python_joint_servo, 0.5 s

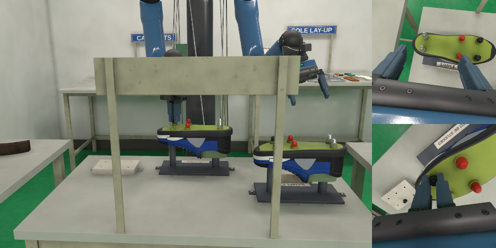R joints -22 15 94 0 -110 46, 491 -52 972, 0 0 -100, 41 91 0, 14. L joints 19 19 100 0 -79 160, 640 408 1085, 61 21 -77, 6 -97 -21, 94. Torso joints 800. Base. Camera 1803 151 1304, -96 -12 -26, -12 99 -2
right.servo_j([-0.381, 0.263, 1.649, -0.002, -1.911, 0.808])
right.gripper.move(0.014)
left.servo_j([0.332, 0.331, 1.751, 0.002, -1.383, 2.801])
left.gripper.move(0.094)
torso.move(0.800)
base.move(0.000, 0.000, 0.000)

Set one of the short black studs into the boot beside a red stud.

right.servo_j([-0.380, 0.265, 1.644, -0.001, -1.911, 1.844])
right.gripper.move(0.009)
left.servo_j([0.332, 0.332, 1.750, 0.002, -1.383, 2.801])
